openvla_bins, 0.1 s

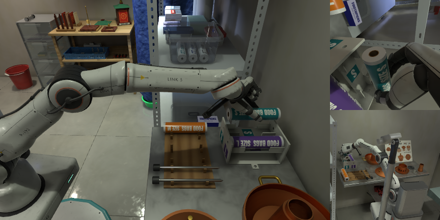R 348 12 827, 75 57 34, 1 -53 85, 41, tips 22 36 176, 34 98 178, 9 99 177, -14 60 80, -31 60 72. Base. Camera 653, -1 -81 -59

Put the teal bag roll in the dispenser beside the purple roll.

127 134 132 128 128 128 50 128 128 128 128 128 128 128 128 128 128 128 128 128 128 128 128 128 128
